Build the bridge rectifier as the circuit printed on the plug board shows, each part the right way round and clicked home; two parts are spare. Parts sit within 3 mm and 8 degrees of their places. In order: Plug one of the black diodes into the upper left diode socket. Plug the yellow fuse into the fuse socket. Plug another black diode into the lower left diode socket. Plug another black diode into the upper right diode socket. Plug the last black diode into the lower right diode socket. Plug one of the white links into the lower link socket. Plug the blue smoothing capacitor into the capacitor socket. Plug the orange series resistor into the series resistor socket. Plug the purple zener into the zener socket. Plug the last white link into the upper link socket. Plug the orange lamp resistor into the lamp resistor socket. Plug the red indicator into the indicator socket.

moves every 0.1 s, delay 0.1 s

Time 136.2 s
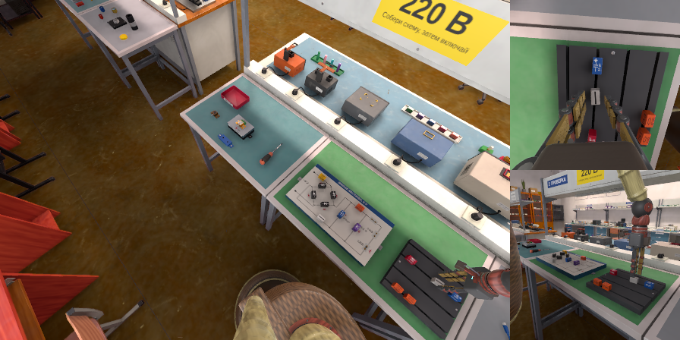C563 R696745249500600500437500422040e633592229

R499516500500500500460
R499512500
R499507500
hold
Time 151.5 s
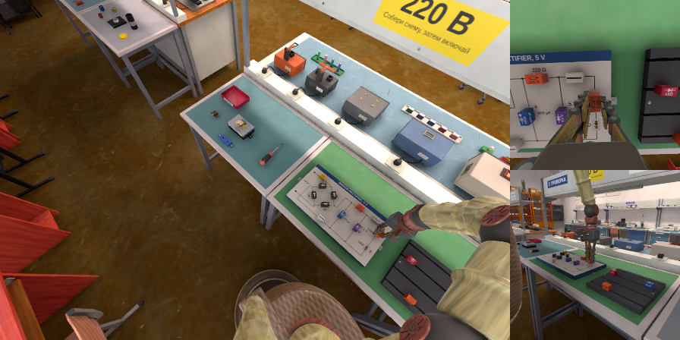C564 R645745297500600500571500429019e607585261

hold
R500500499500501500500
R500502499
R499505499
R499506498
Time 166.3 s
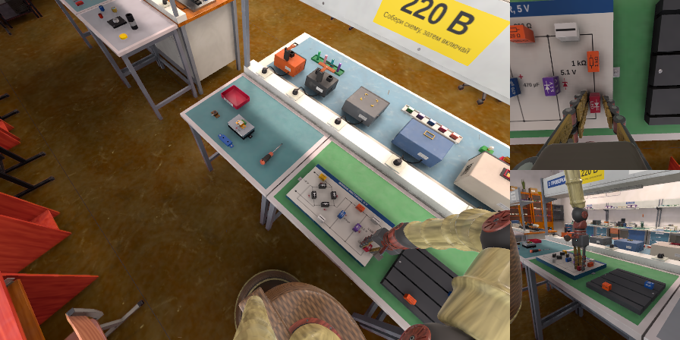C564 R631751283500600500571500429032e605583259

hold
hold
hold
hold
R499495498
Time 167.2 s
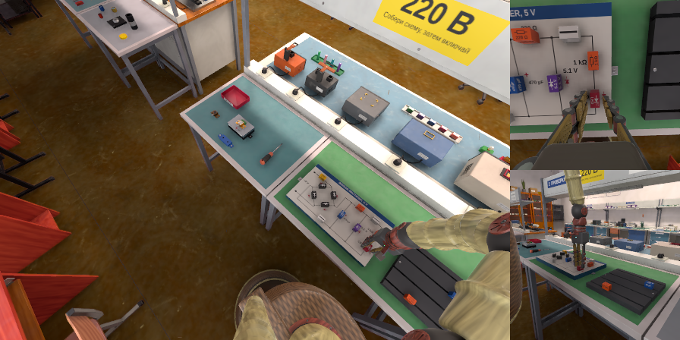C564 R630745282500600501571500429032e604580257

R509456490505500491500
R517458482508500487500
R523464477509500486500
R523474477508501487500
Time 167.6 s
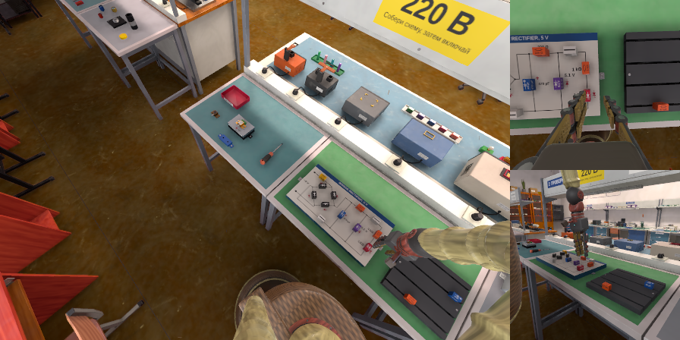C564 R636728278515598510571496429040e596565247

R520484480506501489500
R518489482505500490500
R516491484505500490500
R514494486505500490500
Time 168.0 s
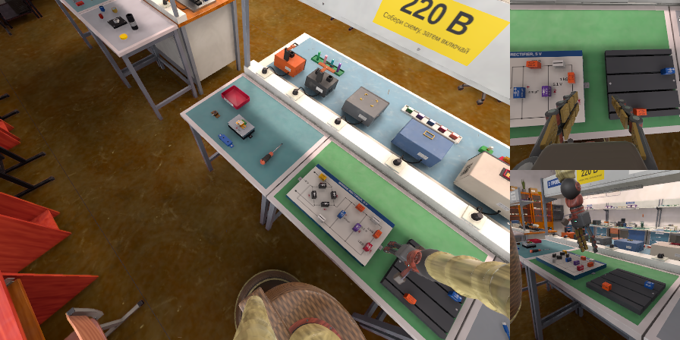C563 R645722270530594519569493428070e585564231

R512497487505500491500
R509498491504500493500
R505498494502500496500
R502498498501500498500
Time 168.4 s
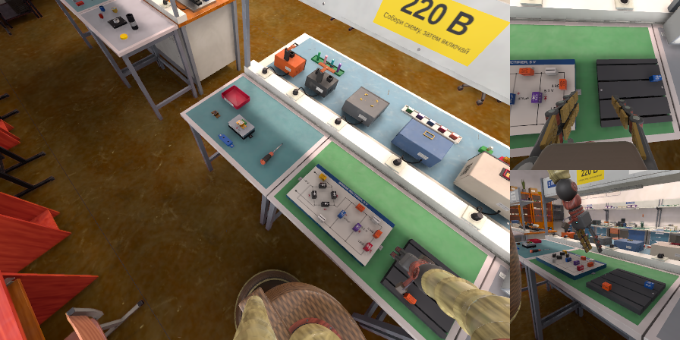C563 R649721267540588525569490428070e574572220

R501498499
hold
hold
hold
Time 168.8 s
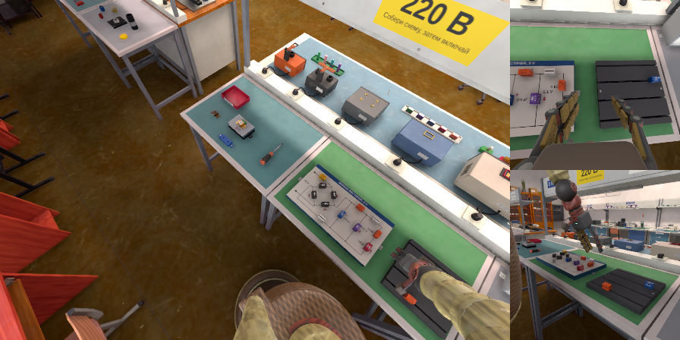C563 R650721266540588525568489428070e572573219

hold
hold
hold
hold
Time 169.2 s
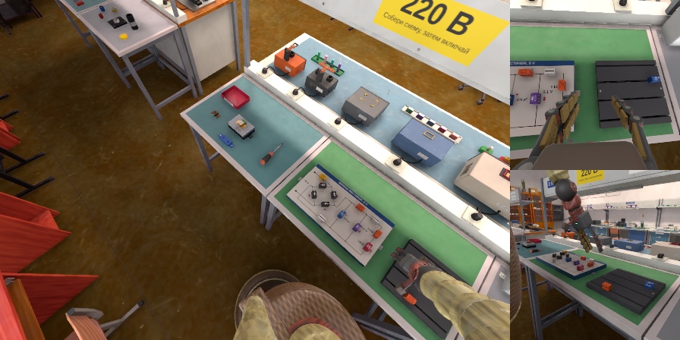C563 R650721266541588525568489428070e572573219

hold
hold
hold
hold
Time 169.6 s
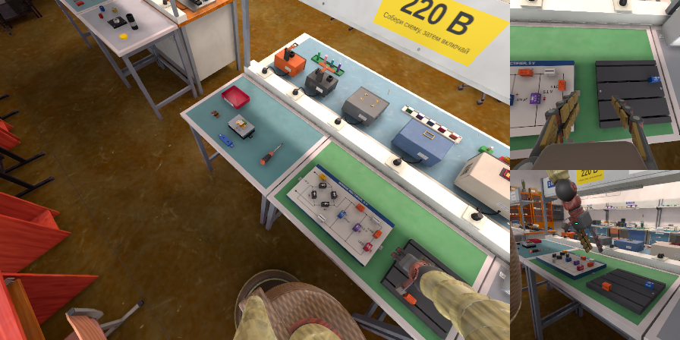C563 R650721266541588525568489428070e572573219

done
